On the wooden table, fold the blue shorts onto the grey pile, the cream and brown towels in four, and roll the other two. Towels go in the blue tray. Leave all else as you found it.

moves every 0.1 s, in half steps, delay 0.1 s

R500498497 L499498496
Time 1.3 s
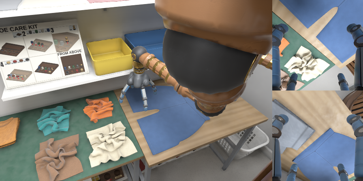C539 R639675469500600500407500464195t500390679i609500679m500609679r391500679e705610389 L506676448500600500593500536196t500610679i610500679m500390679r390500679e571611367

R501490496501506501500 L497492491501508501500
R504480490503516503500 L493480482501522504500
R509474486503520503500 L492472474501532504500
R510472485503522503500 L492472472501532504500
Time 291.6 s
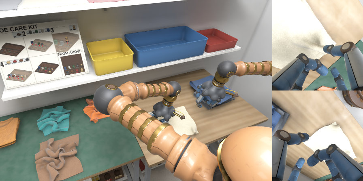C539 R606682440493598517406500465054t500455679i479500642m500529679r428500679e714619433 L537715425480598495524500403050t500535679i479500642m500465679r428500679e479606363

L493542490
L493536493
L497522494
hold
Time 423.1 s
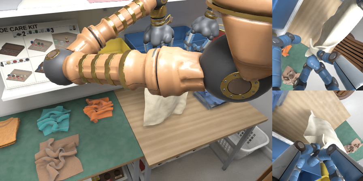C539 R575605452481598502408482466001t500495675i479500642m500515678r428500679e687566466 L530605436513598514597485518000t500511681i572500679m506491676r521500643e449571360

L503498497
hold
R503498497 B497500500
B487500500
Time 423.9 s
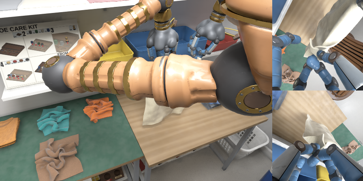C539 R580605440481598501408483465001t500495675i479500642m500515678r428500679e691566455 L535605423513598514597485518000t500511681i572500679m506491676r521500643e453571349

B456500502
B468500501
B485500500
R496506516
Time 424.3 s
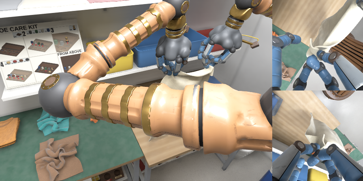C539 R586604421481598503408483465001t500495675i479500642m500515678r428500679e697566438 L541604404513598515597485518000t500511681i572500679m506491676r521500643e459571330

hold
hold
L504494487500500500500
hold
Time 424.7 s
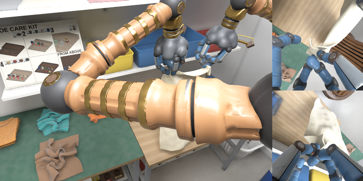C539 R585606425481598501408483465001t500495675i479500642m500515678r428500679e697566437 L540605408513598514597484519000t500511681i572500679m506491676r521500643e460571330

hold
L503498497
hold
hold
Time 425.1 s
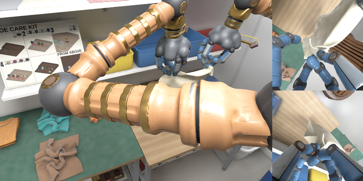C539 R586604422481598502408483465001t500495675i479500642m500515678r428500679e697566437 L541604405513598514597485519000t500511681i572500679m506491676r521500643e459571329

hold
hold
R517500463 L515500463499500501500e486468489
R531504434500500497500 L526504432e482458479
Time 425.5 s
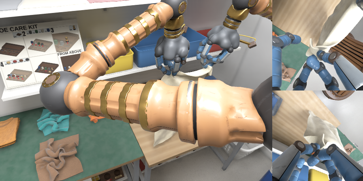C539 R586605423481598502408483465001t500495675i479500642m500515678r428500679e697566437 L541605406513598514597484519000t500511681i572500679m506491676r521500643e460571330

R536504425499500496500e510492499 L529504421497502503500e489484480
R533504428497500494500e514464503 L528504425496502501500e496504487
R532508433e511466503 L528506431494500500500e497508489
R532510435496500496500e506490500 L528510431494500500500e500510492
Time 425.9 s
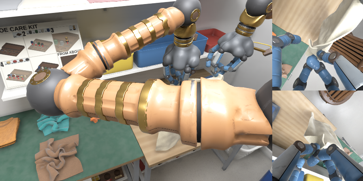C539 R593606406484599502407485465001t500495675i479500642m500515678r428500679e700563437 L547606389511599512597487518000t500511681i572500679m506491676r521500643e456566325

R528518440494500494500 L525518437493502501500e500510494
R523528444493498493500 L522528445491502503500
R520532447494498491500 L520532447490500501500
R519532451496498493500 L519534451490500501500
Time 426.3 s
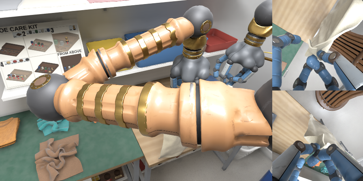C539 R599612393488599498407488465001t500495675i479500642m500515678r428500679e700564437 L552612376510599507598489518000t500511681i572500679m506491676r521500643e456568323

R512540469497500494500 L513540470
R506550489 L506548489497502503500
R501554499500500497500 L503552497
R500550506 L501550504500500503500e503522492
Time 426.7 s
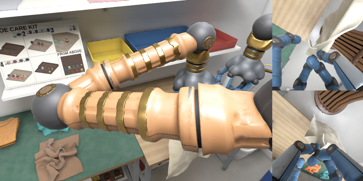C539 R601622388491600497407491465001t500495675i479500642m500516678r428500679e698570436 L554622370509600503598491518000t500511681i572500679m506491676r521500643e458574322

R491534528504500501500 L490534527503498503500e504510499
R482516551508500503500 L481516552507498504500e501498507
R478510563510500502500 L478510563510500504500e503494511
R478508566510500502500 L477508565510500504500e504496513
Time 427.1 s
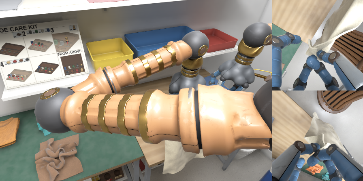C539 R597629396491600500407492465001t500495675i479500642m500515678r428500679e699573435 L551629379507600506598492519000t500511681i572500679m506491676r521500643e458577322

R478508566510502502500 L477508565508500506500e503494517
R477508565511502503500 L477508565510500504500e504494516
R477508565510500504500 L477508565510498504500e508512511
R478508563510500504500 L477508562510498504500e513520513
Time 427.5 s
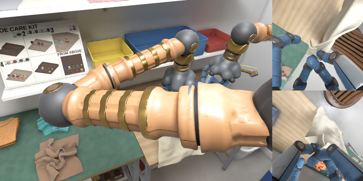C539 R592632411490599507407493465001t500495675i479500642m500515678r428500679e698571436 L545631394503599512598494518000t500511681i572500679m506491676r521500643e459576325

R479518559511502503500 L479518559511500506500
R482530554511502503500e493500501 L481530555511500506500
R484536552511500503500e496518496 L482536551510498504500
R482534554511500503500e494534491 L481536549510498504500
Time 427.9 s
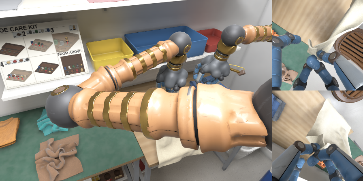C539 R587637425488598514407494465001t500495675i479500642m500516678r428500679e697571436 L540637408500598518598497519000t500511681i572500679m506491676r521500643e461580327

R482536551510500504500e493528493 L481534549511500506500
R482536551510502504500 L482534551511500506500
R482534551511502503500 L482536551510500504500
R484534552511500503500 L481534552510500504500e510514510
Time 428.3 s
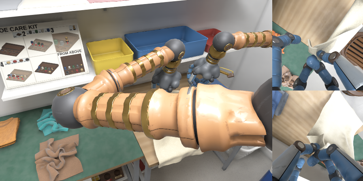C539 R582646437487597520406494465001t500495675i479500642m500516678r428500679e696577435 L535646419497597524598499519000t500511681i572500679m506491676r521500643e463583329

R482534551510500504500 L481534552511500503500e510510513
R482536551511500503500 L482536551511498503500e511514511
R485540545511500503500 L485538542511498506500e513518510
R488542537510502504500 L487542535511500506500e513522504
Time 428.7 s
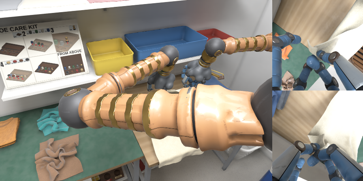C539 R578655449485595527407495464001t500495675i479500642m500516678r428500679e693580434 L531654431494595530598500520000t500511681i572500679m506491676r521500643e466586332

R490544532510502504500 L490546532510500504500e514524506
R490544532511500503500 L488544534510500504500e515524507
R488544534511500503500 L488544534510500504500e515524507
R488544534511500503500 L487544532510498504500e517524509
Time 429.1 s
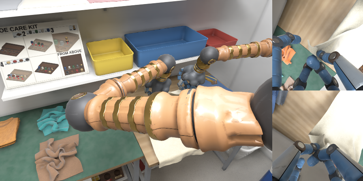C539 R575665457484593533407496465001t500495675i479500642m500516678r428500679e690584433 L528665439491593536598502519000t500511681i572500679m506491676r521500643e469590333

R490544535511500503500 L487544532510498504500e517522509
R490544535510502504500 L488546534510500504500e520524509
R490548535510502504500 L488548537511500506500e521526510
R487550538513500504500 L485548537513500504500e523528509
